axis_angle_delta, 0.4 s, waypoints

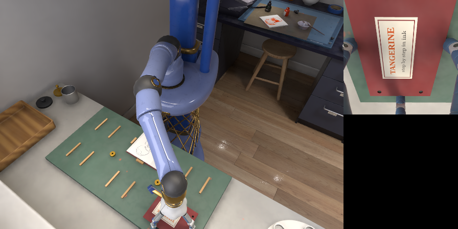R 649 227 31, 0 0 -100, -72 70 0, 136, tips 0 -77 147, 66 38 147, -65 37 147. Base. Camera 965 325 949, -63 -21 -75, -33 95 0

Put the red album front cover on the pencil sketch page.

position: -0.7 -0.6 2.4; gripper: 12.1; thumb: 0.0 0.3 0.1; index: -0.6 -0.3 0.2; middle: 0.5 -0.3 0.2
base: 0.0 0.0 0.0
